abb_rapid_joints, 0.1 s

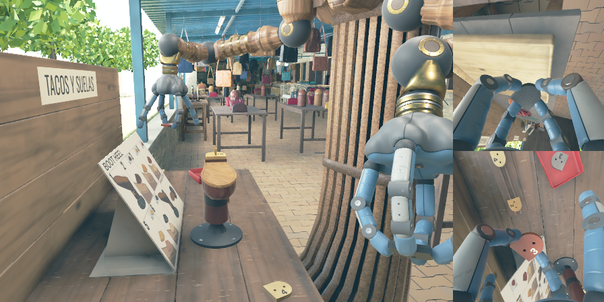R joints 68 82 -94 121 79 -89 -51, 578 -330 274, 4 0 -100, -24 97 -1, 45, tips 0 -32 178, 121 0 175, 0 32 178, -120 0 176. L joints 101 80 -108 127 35 -71 58, 540 621 230, 45 37 -81, -80 -23 -55, 44, tips 0 31 178, 30 0 178, -1 -33 178, -29 0 178. Torso joints 396. Camera 909 852 433, -42 -88 -22, -90 43 0
T_ROB_R: MoveAbsJ [68.1,82.1,-94.0,121.0,79.3,-89.3,-50.7], vmax, fine, tool0;
T_ROB_R: g_MoveTo 45.0;
T_ROB_R: Set_thumb [0.0,-32.1,178.2];
T_ROB_R: Set_index [121.2,0.0,175.3];
T_ROB_R: Set_middle [-0.3,32.4,178.0];
T_ROB_R: Set_ring [-120.0,0.0,175.7];
T_ROB_L: MoveAbsJ [101.1,79.7,-108.2,127.0,35.3,-71.1,57.7], vmax, fine, tool0;
T_ROB_L: g_MoveTo 44.2;
T_ROB_L: Set_thumb [0.0,30.8,177.7];
T_ROB_L: Set_index [29.6,-0.4,177.6];
T_ROB_L: Set_middle [-0.5,-33.0,178.4];
T_ROB_L: Set_ring [-29.2,-0.4,177.6];
Set_torso [396.0];

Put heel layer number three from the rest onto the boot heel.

T_ROB_R: MoveAbsJ [63.7,83.4,-93.3,122.8,81.4,-89.4,-58.7], vmax, fine, tool0;
T_ROB_R: g_MoveTo 30.0;
T_ROB_R: Set_thumb [0.0,-18.8,172.0];
T_ROB_R: Set_index [121.8,0.0,174.8];
T_ROB_R: Set_middle [-0.3,12.8,168.7];
T_ROB_R: Set_ring [-119.6,0.0,175.8];
T_ROB_L: MoveAbsJ [101.0,79.6,-108.4,126.9,35.0,-71.1,57.7], vmax, fine, tool0;
T_ROB_L: g_MoveTo 29.5;
T_ROB_L: Set_thumb [-1.0,18.6,172.2];
T_ROB_L: Set_index [16.7,-2.5,172.0];
T_ROB_L: Set_middle [-0.6,-9.1,166.5];
T_ROB_L: Set_ring [-15.0,-2.4,171.4];
Set_torso [397.5];
